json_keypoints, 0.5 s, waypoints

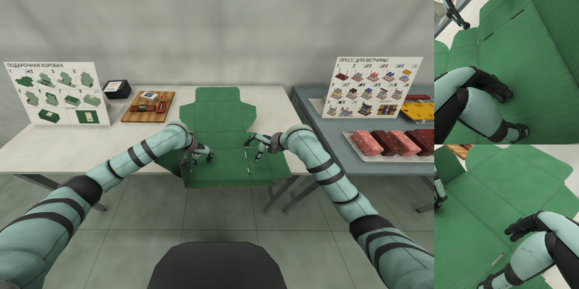R 497 -141 865, -11 39 -92, 95 32 2, 73, tips 12 -4 105, 18 83 106, 3 81 105. L 478 63 819, -6 13 -99, -42 90 15, 43, tips 12 -11 105, 18 -65 105, 3 -68 105. Base. Head 0 43. Camera 145 0 1347, 63 0 -78, 0 -100 0
{"right": {"points": [510.4, -187.8, 974.7, 453.0, -156.0, 863.9, 541.5, -126.6, 865.7], "thumb": [12.2, -3.9, 104.8], "index": [17.8, 83.0, 105.7], "middle": [3.3, 81.0, 105.4]}, "left": {"points": [485.5, 47.0, 937.3, 464.7, 90.7, 823.1, 490.9, 34.7, 814.1], "thumb": [12.5, -11.2, 104.5], "index": [17.8, -64.8, 105.3], "middle": [3.1, -67.9, 104.9]}, "base": [0.0, 0.0, 0.000], "head": [-0.002, 0.750]}

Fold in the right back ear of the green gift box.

{"right": {"points": [538.9, -327.3, 924.3, 475.2, -232.9, 861.4, 574.9, -227.2, 849.4], "thumb": [13.2, -10.8, 103.6], "index": [17.8, 89.2, 104.5], "middle": [3.3, 90.1, 105.4]}, "left": {"points": [486.1, 46.2, 923.6, 462.0, 97.8, 811.8, 492.4, 32.7, 799.0], "thumb": [12.6, -10.7, 104.5], "index": [17.7, -79.1, 105.3], "middle": [3.1, -74.0, 106.9]}, "base": [0.0, -0.1, 0.000]}
